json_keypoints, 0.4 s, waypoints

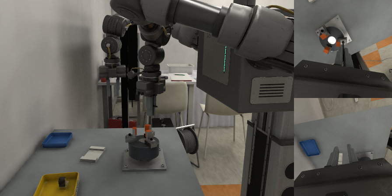R 460 -310 202, 0 0 -100, -100 3 0, 26. L 326 -98 175, 1 -1 -100, -75 -66 0, 4. Base. Camera 460 784 457, -13 -96 -25, -99 13 0
{"right": {"points": [460.6, -309.6, 321.5, 483.3, -310.8, 201.5, 437.1, -309.2, 201.6]}, "left": {"points": [324.9, -97.0, 295.2, 316.4, -105.6, 175.2, 334.7, -89.6, 175.2]}, "base": [0.0, 0.0, 0.000]}

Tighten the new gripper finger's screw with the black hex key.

{"right": {"points": [460.6, -309.8, 321.4, 483.3, -311.0, 201.4, 437.1, -309.4, 201.5]}, "left": {"points": [328.8, -95.7, 294.0, 318.7, -95.9, 174.0, 338.7, -97.1, 174.0]}, "base": [-0.1, 0.0, 0.000]}
